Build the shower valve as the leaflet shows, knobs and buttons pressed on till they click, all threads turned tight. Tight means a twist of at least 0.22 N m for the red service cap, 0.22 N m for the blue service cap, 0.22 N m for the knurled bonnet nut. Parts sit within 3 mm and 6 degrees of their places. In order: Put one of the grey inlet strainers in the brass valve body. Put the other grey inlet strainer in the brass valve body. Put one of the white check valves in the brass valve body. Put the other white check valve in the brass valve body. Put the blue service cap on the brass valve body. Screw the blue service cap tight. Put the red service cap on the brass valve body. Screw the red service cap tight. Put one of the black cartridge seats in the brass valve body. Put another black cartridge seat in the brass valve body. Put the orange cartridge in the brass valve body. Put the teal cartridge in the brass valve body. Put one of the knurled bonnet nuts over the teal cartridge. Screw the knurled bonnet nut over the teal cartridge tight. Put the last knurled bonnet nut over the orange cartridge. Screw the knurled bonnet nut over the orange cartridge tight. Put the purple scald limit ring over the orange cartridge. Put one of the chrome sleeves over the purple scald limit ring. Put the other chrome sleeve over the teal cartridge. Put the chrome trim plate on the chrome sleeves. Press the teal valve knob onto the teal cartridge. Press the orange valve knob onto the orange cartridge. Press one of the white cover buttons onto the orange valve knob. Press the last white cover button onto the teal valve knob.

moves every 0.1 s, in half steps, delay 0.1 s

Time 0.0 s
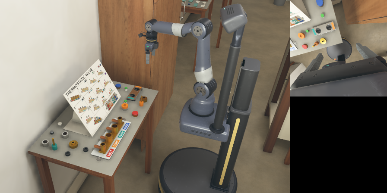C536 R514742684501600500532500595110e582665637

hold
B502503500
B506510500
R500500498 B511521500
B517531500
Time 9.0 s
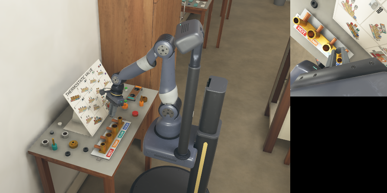C536 R458779581481596482435501576018e528663578

R477506370498498502500
R477506372
R479506376496500503500
R480508384496500503500
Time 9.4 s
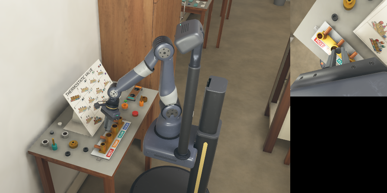C536 R454781553480596482434501576018e525664573

R484512409
R487514435
R494508469
R497502490
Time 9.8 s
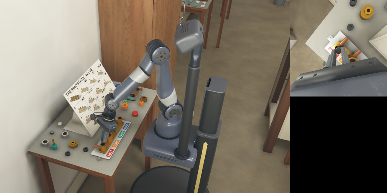C536 R452784537479596481435501576018e519665567

hold
R500500502500500502500
hold
hold
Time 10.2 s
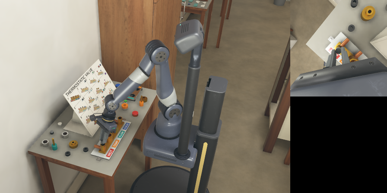C536 R451784535478596481434500575018e518666567

hold
hold
R501498504
R499500504
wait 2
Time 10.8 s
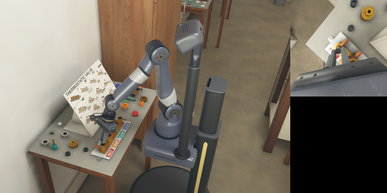C536 R451784536478596481434500576018e518666567

hold
R502502500
R504506497
R504510497
R502512500
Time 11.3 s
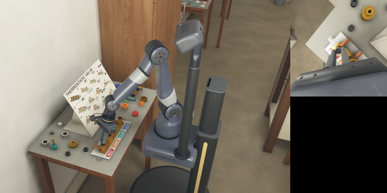C536 R451785535478596481434500576018e518666566

hold
R500502502
hold
hold
R500504502
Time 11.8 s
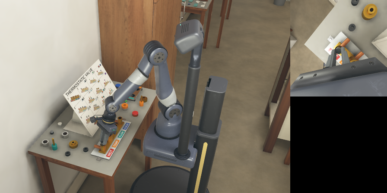C536 R451787535478596481434500576018e516666566

R500510502
hold
hold
hold
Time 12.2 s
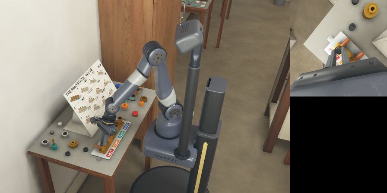C536 R451788535479596481434500575018e515667565

R500500500500500500520
hold
hold
R502498502
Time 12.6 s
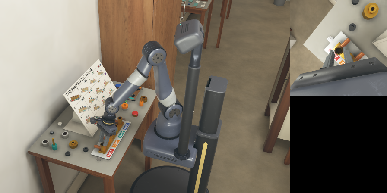C536 R451788535479596481434500576030e515667565

hold
hold
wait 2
R496488503500498500500
R488468504502494498500
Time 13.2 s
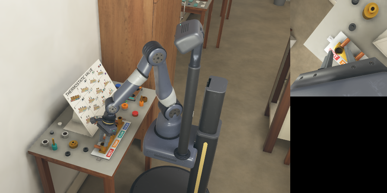C536 R451788535479596481434500575038e515667565

R467468508505484493500
R437488512512470486500
R407506516518458481500
R388516521524448481500
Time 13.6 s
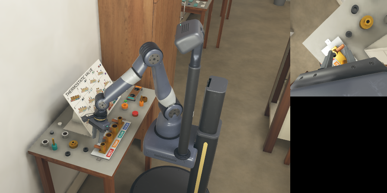C536 R441784537489598485422501563038e511668565

R382518526528444482500
R377518529530444486500
R377518533529446490500
R376518539527444494500
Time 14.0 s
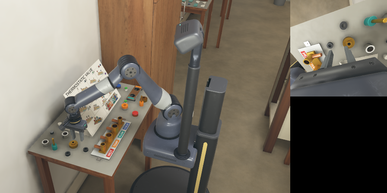C536 R414788542505600504404503526038e485683560

R380516550524442499500
R384514566519442504500
R395514579513446506500
R410512583507450507500
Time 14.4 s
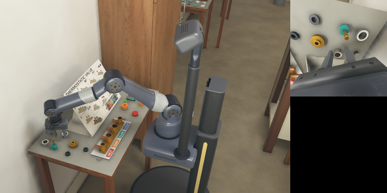C536 R388792554500598521401504484038e467703559

R427512574503458508500
R449514555501470506500
R470512532499482504500
hold
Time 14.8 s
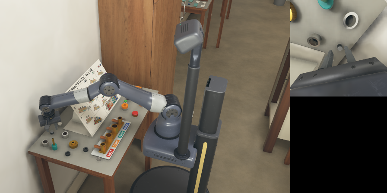C536 R374796568492597522410502457038e460713565

R498498502
hold
hold
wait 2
R504496499
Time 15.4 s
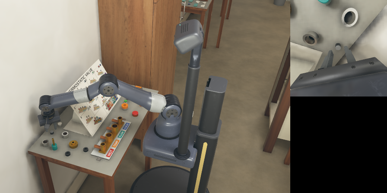C536 R373797568490597521410501456038e459714566

hold
hold
hold
R502516502
R503534504
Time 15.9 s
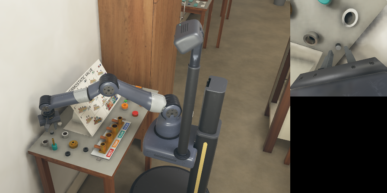C536 R373797568490597521410501456038e459714566

R503526504
hold
hold
hold
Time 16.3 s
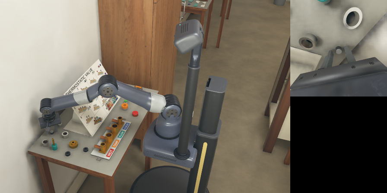C536 R373801569490597521410501456038e458715566

R502498500500500500472
hold
hold
hold
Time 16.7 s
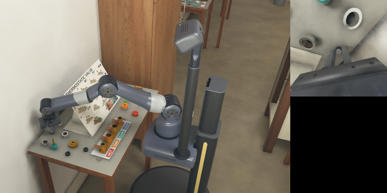C536 R373801568490597521410501456020e458716566

hold
hold
R502494502
R506472497502502502500
R515450490504506501500
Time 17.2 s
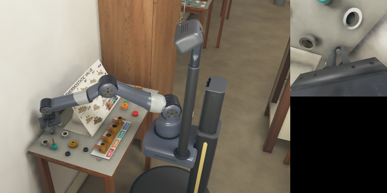C536 R373801568490597521410501456018e458715566

R538450471508516501500
R563460455512528500500
R588470446514538498500
R608472447512546496500
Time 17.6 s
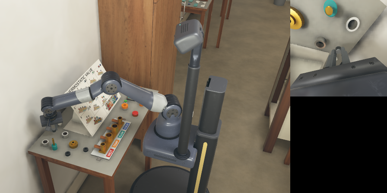C536 R381792563492596528406502467018e464707561

R622474461508548497500
R625474481502546498500
R627476501498546498500
R630478519496546501500
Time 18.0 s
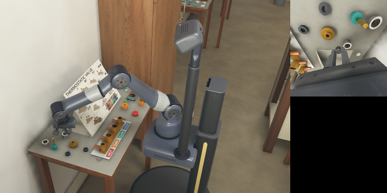C536 R402787555503594535400504497018e476693556

R626484536494544501500
R619488549492542501500
R611492558492540503500
R610494568495542505500
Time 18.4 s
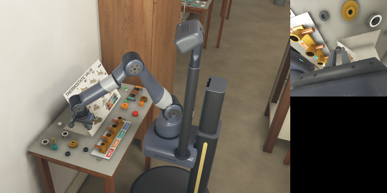C536 R432783561513595529406503533018e492678563

R607496574497540504500
R603498577497538504500
R597500574497538504500
R583502566498534502500
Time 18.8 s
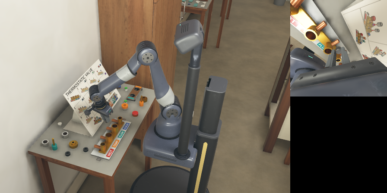C536 R455782577517596520420501560018e508669572

R563506552500524502500
R543512537500516502500
R523508519
R505502505500502500500
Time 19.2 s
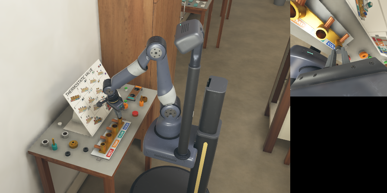C536 R470783589518597516434500575018e518666576

hold
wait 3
R500500502
hold
R500500502
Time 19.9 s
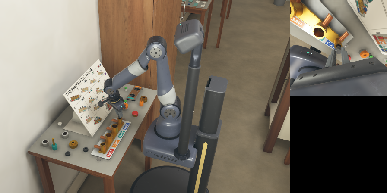C536 R470784589519597516434500575018e518666577

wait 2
R500504500
R500508500
R500512500
R500512500
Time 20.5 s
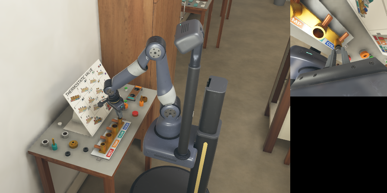C536 R470785589519597516434501575018e517666577

hold
hold
hold
hold
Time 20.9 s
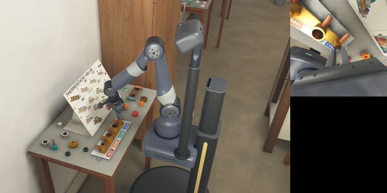C536 R470787589519597516434501575018e515666577

R502506500
R502512500
R500510502
hold
hold
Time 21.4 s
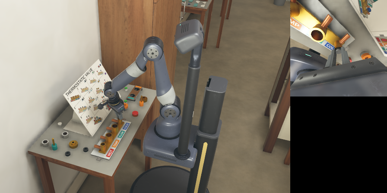C536 R470788589519597516434500575018e514667577

hold
R502500500500500500519
hold
R500498500
R500498502
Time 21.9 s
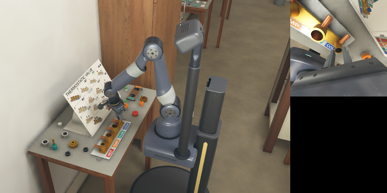C536 R470788589519597516434501575030e514667577

hold
hold
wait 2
R503490506500506500500
R504470514500512502500
